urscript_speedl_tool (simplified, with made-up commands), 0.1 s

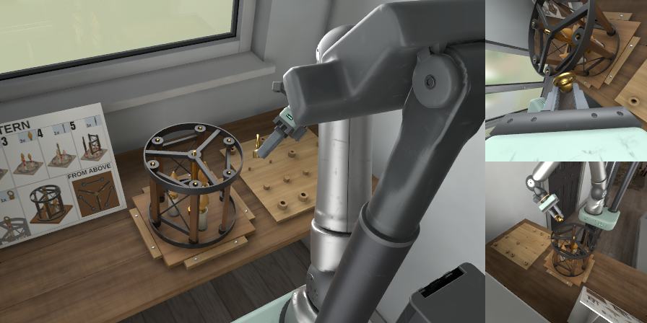R 118 703 816, -61 68 -40, 30 67 68, 25. Camera 1719, 6 67 74, 100 -10 0

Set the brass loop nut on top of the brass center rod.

speedl(in_tool([0.206, -0.069, 0.062, -0.03, -0.11, -1.83]), a=5)
rq_move(219)
